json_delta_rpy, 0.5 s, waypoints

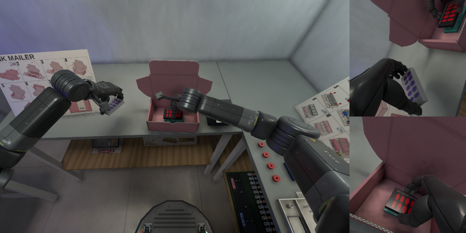R 535 9 844, 1 26 -97, 100 -5 0, 51, tips 14 12 124, 24 78 125, 7 78 125, -10 43 56, -22 42 51. L 522 269 913, 14 22 -97, -84 54 0, 86, tips 15 8 124, 21 -94 126, 4 -92 126, -12 -90 121, -28 -92 108. Base. Head 0 50. Camera 87 1 1383, 62 0 -79, 0 -100 0

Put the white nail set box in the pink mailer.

{"right": {"position": {"x": 0.4, "y": 0.4, "z": -27.3}, "rotation": {"roll": 0.1, "pitch": -0.2, "yaw": 0.0}, "grip": 0.38, "thumb": {"thumb_x": 1.9, "thumb_y": 14.0, "thumb_z": -1.0}, "index": {"index_x": -0.9, "index_y": -7.4, "index_z": -0.7}, "middle": {"middle_x": -0.6, "middle_y": -7.2, "middle_z": -1.4}, "ring": {"ring_x": 0.2, "ring_y": -0.6, "ring_z": 0.3}, "little": {"little_x": 0.6, "little_y": -0.4, "little_z": 0.3}}, "left": {"position": {"x": 0.0, "y": 0.3, "z": 0.0}, "grip": 0.74, "thumb": {"thumb_x": -0.9, "thumb_y": -10.3, "thumb_z": 2.2}, "index": {"index_x": 0.0, "index_y": 2.1, "index_z": 0.3}, "middle": {"middle_x": 0.3, "middle_y": 10.3, "middle_z": -0.5}, "ring": {"ring_x": 0.0, "ring_y": 0.2, "ring_z": 0.0}}, "head": {"pan": -0.2, "tilt": -0.1}}
